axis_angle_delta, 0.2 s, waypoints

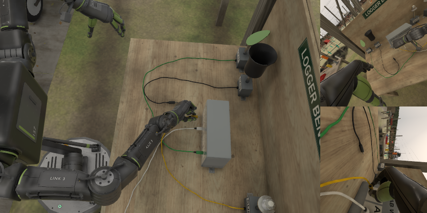R 685 45 67, 74 -10 -66, 16 99 3, 0, tips 14 37 124, 17 58 126, 7 45 63, -10 43 56, -22 42 51. L 361 272 345, 0 0 -100, -100 0 0, 96, tips 15 12 123, 21 -106 124, 4 -106 125, -13 -107 122, -28 -104 102. Base. Camera 498 -407 1074, 4 45 -89, 100 -8 1

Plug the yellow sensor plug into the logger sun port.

right position: 0.1 0.0 -0.1; rotation: -0.22 -0.78 0.59 0.1; thumb: 0.2 1.0 -0.3; index: 0.1 -1.0 -0.3; middle: 0.0 0.0 0.0; ring: 0.0 0.0 0.0; little: 0.0 0.0 0.0
left position: 0.0 0.0 0.0
base: 0.0 0.0 0.0
